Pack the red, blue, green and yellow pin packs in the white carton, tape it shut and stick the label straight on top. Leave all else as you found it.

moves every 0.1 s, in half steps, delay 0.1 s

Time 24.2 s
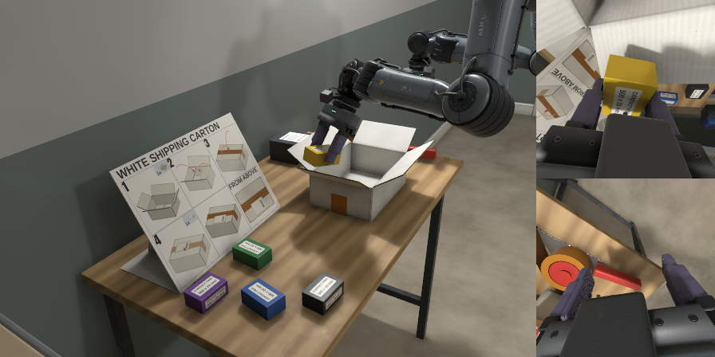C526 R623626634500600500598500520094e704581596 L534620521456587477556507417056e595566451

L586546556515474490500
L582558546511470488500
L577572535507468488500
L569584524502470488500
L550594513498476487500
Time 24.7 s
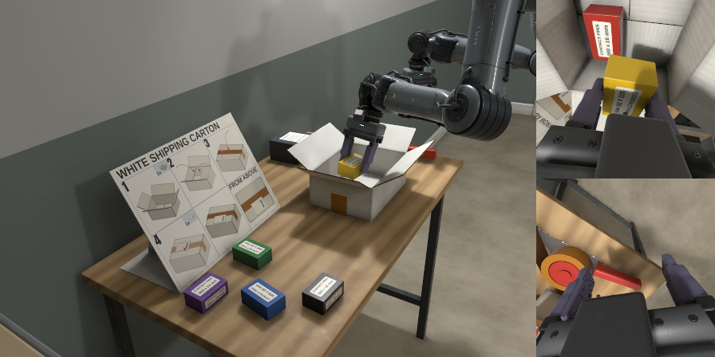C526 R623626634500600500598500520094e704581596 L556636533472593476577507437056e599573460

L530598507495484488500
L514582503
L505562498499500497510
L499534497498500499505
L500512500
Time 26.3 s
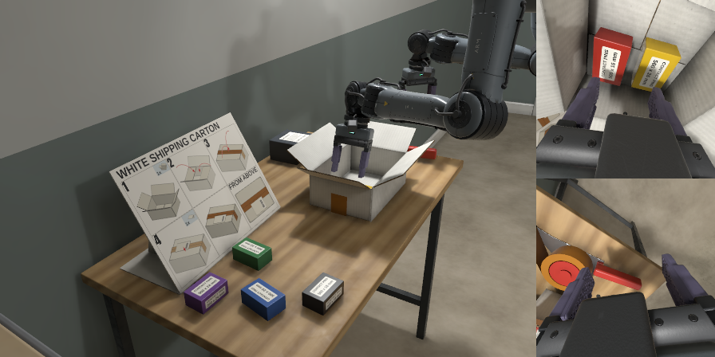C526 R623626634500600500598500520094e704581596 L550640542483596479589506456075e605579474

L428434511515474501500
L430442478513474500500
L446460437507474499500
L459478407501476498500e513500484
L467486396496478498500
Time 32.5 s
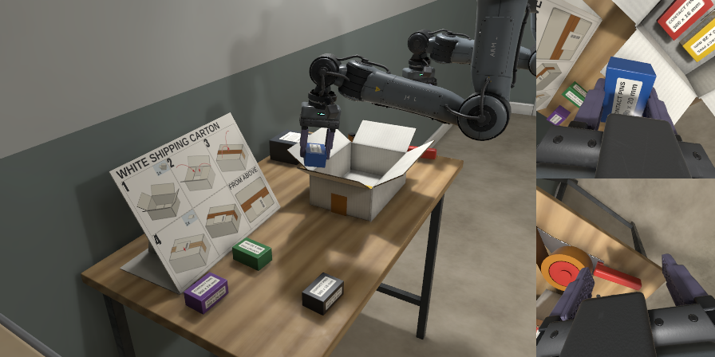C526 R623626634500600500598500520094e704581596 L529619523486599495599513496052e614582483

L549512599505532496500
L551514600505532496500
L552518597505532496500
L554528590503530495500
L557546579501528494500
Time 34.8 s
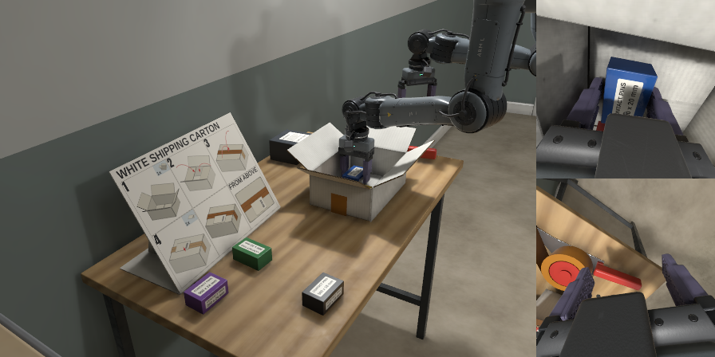C526 R623626634500600500598500520094e704581596 L563658567500600500583499444062e617583496

L516396475503490504500
L519400465504488505500
L513406455506486506500e521492445
L499414447506484506500
L473438440503474504500
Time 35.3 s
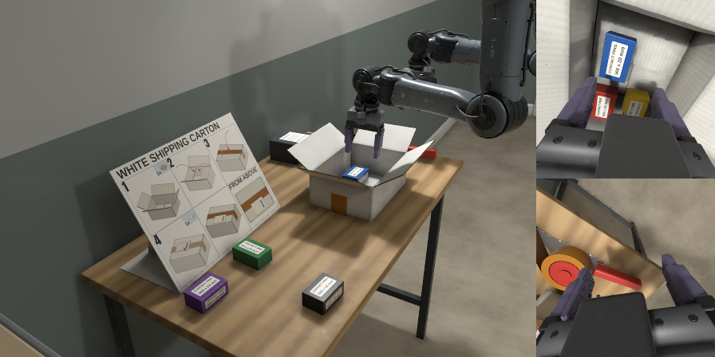C526 R623626634500600500598500520094e704581596 L566631558495600504588506454076e623582483

L449464434500466504500
L432482429498462504500
L422492426498462504500
L417496426497462505500
L418496424497462505500
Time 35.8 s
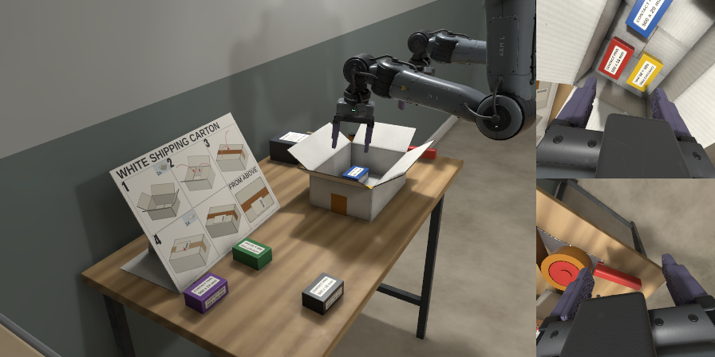C526 R623626634500600500598500520094e704581596 L552624541491600503598509481076e624581481

L417496423497464505500
L418496424497464505500
L418496424497462505500
L417496423499462506500
L417496423499462506500
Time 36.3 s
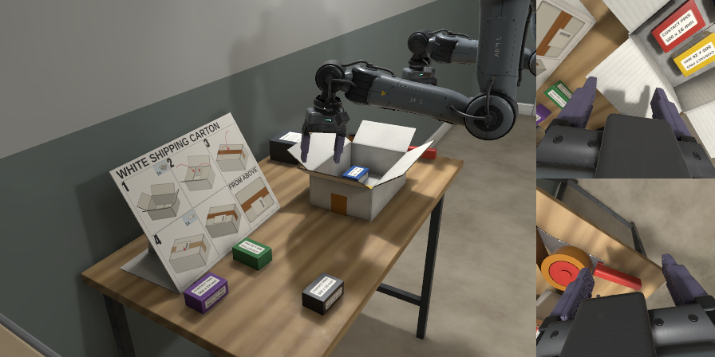C526 R623626634500600500598500520094e704581596 L527623518486599496597514520076e614582485

L420498425497462505500
L421506423498464504500
L424516422499464502500
L432530424504464497500
L439544428508466493500
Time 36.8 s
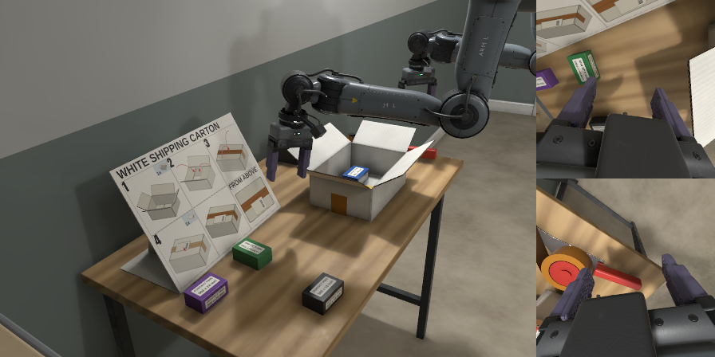C526 R623626634500600500598500520094e704581596 L507624499486599491586517549076e602581487

L444556431510468490500
L447560430510470490500
L448562429507470490500
L451556435507472490500
L471534461506482494500
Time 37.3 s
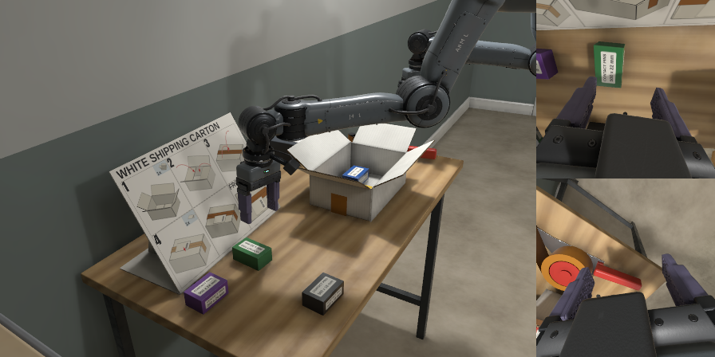C526 R623626634500600500598500520094e704581596 L490641478499600498565503576076e576573493

L491510488
L502504501
hold
L498506499
L498538499e485492510
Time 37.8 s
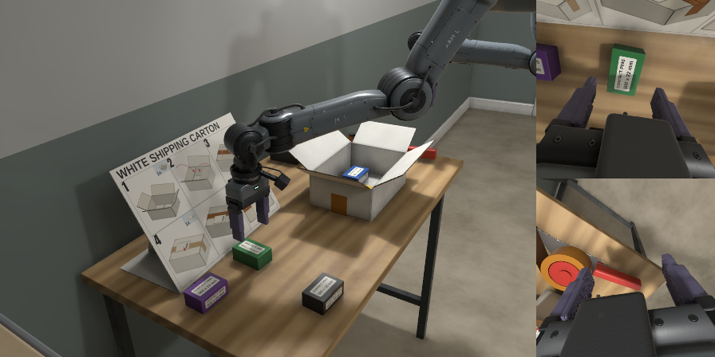C526 R623626634500600500598500520094e704581596 L488644475500600500561500579076e574572493

L498570499
L499578502
L498564499499502502466
L500538500
L500514500
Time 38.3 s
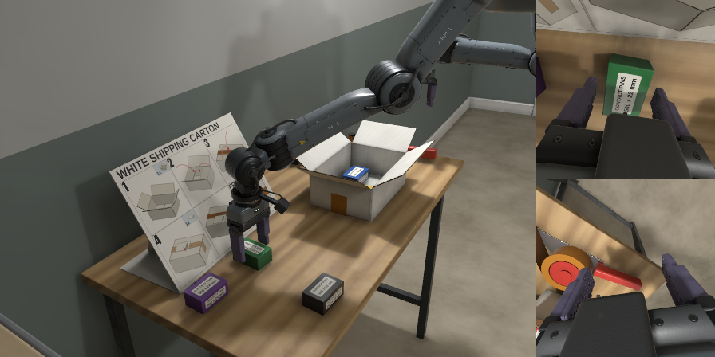C526 R623626634500600500598500520094e704581596 L487659475500600500562500579076e567568494

hold
hold
hold
hold
hold
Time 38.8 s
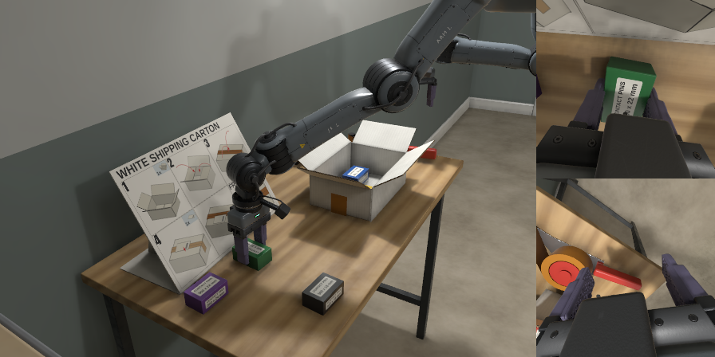C526 R623626634500600500598500520094e704581596 L487661475500600499562501579052e566567494

hold
L514472512496506503500
L530442525493512505500e578548524
L540430540493518505500
L541422550494524506500
L542418557497528505500
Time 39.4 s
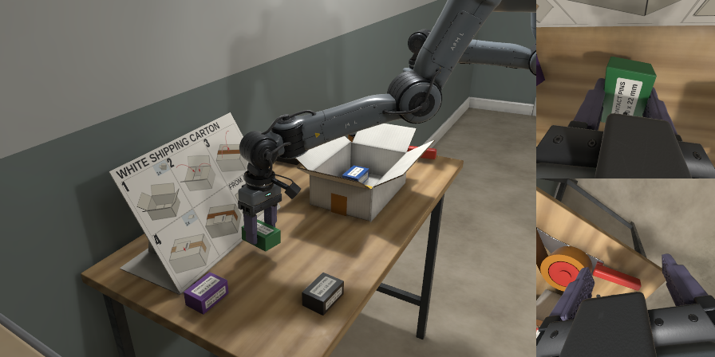C526 R623626634500600500598500520094e704581596 L494649481496600495570507571052e580575497

L545422563500530504500
L546424566499532506500
L547424569499532506500
L550428568500534504500
L551434570500534504500
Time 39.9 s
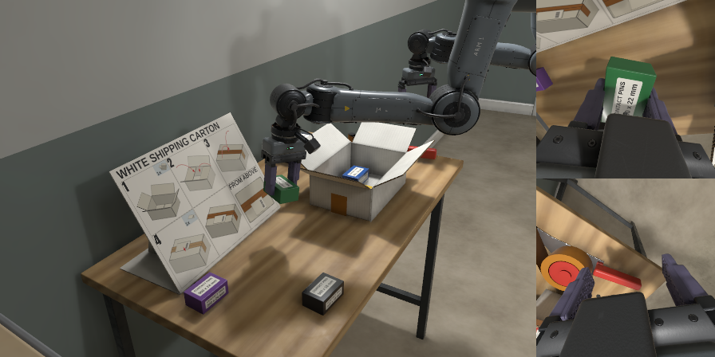C526 R623626634500600500598500520094e704581596 L508626500488599496588513545052e603582491

L556446573500534504500
L567466577501536498500
L575488579501538494500e536502488
L577502580499536493500e533502489
L578510579499534493500e532500492
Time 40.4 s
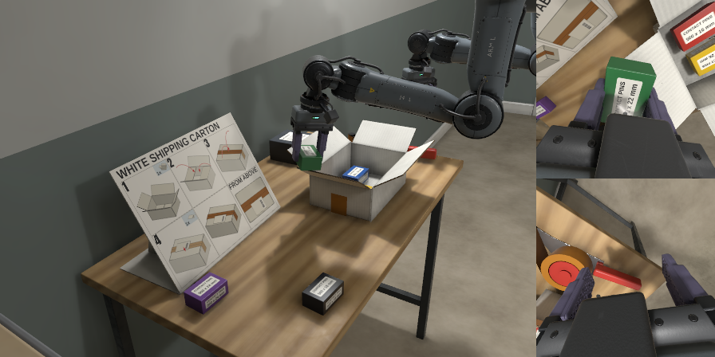C526 R623626634500600500598500520094e704581596 L527619521489599500598511514052e614582486

L578512579499536493500
L578512579499536493500
L578512579500534491500
L578512579500534491500
L579516577501536494500
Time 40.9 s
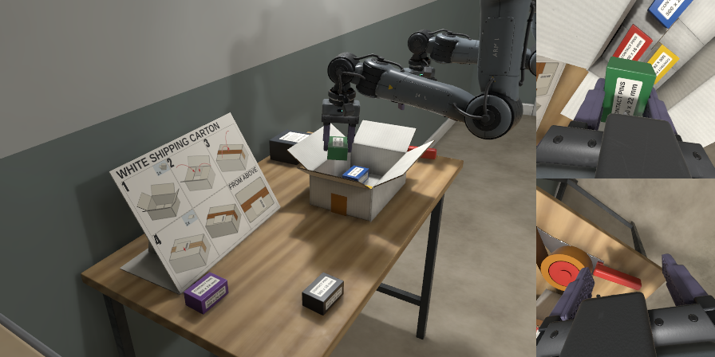C526 R623626634500600500598500520094e704581596 L549623542496600502598504481052e620582485

L581528569499536493500
L581546555499532493500
L577562542498530495500
L573574526496528495500
L562584515496524498500
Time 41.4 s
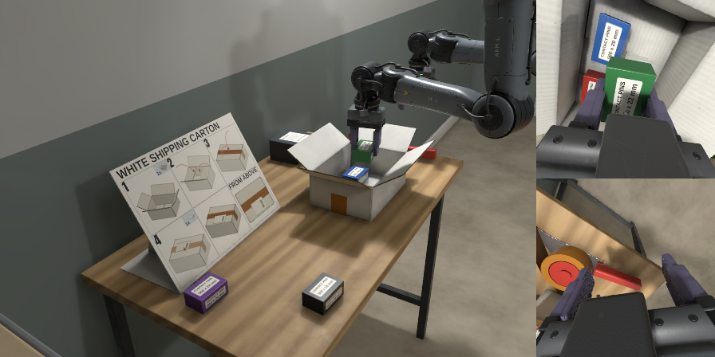C526 R623626634500600500598500520094e704581596 L568635555501600500589499455052e624582485

L544594510499516502500
L528592506501510503500
L512574502501506503500
L504552500502502501510
L500526500
